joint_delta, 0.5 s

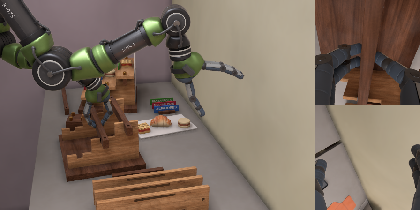R joints 11 23 95 0 -109 0, 692 -344 372, 74 -15 -65, 64 -13 76, 126, tips 0 -75 146, 12 74 147, -12 74 147. L joints -34 -14 103 153 61 47, 378 73 130, -5 2 -100, 99 10 -4, 14, tips 0 16 145, 12 -15 146, -12 -15 146. Torso joints 816. Base. Camera 308 -1334 753, 19 91 -37, 98 -21 0

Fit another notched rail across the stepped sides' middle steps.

R500501498500501500500i500500500m500500500 L512497479508464505486t500481492i500518492m500517492 B500500500
